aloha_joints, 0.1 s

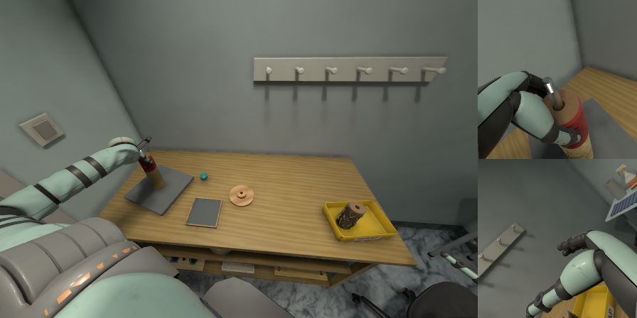R joints -13 25 4 131 30 -23 106, 429 -271 309, 68 72 11, 73 -68 -4, 81, tips 13 -10 103, 18 89 104, 3 90 105. L joints -33 68 29 104 54 -79 132, 290 693 210, 45 7 -89, 13 -99 -2, 49, tips 13 -5 105, 18 -66 105, 4 -68 105. Torso joints 339. Base. Head 33 40. Camera 83 48 676, 62 42 -67, 54 -84 -2
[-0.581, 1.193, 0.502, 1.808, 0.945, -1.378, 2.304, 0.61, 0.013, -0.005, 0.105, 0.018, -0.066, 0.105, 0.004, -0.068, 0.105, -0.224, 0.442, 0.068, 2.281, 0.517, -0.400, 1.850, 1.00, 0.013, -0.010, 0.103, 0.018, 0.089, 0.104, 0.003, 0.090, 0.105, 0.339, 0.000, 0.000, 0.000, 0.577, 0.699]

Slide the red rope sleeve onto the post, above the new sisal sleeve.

[-0.582, 1.191, 0.501, 1.806, 0.943, -1.375, 2.301, 0.43, 0.014, -0.015, 0.105, 0.017, -0.059, 0.104, 0.004, -0.066, 0.105, -0.224, 0.442, 0.068, 2.281, 0.517, -0.400, 1.850, 1.00, 0.013, -0.010, 0.103, 0.018, 0.089, 0.104, 0.003, 0.090, 0.105, 0.339, 0.000, 0.000, 0.000, 0.575, 0.699]
